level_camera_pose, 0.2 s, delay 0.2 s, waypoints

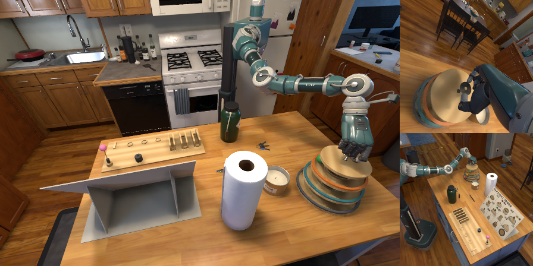R 478 462 419, 0 100 1, -15 1 -99, 18, tips 17 23 107, 17 69 108, 6 45 64, -10 42 58, -22 41 52. Base. Camera 667, -2 64 77, 100 4 0
R619616355500600501485501401018t500500500i500500500m500500500r500500500l500500500 B500500500

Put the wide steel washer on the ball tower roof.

R619616355501600500485500401015t500501499i501495498m500499503r500500502l500499502
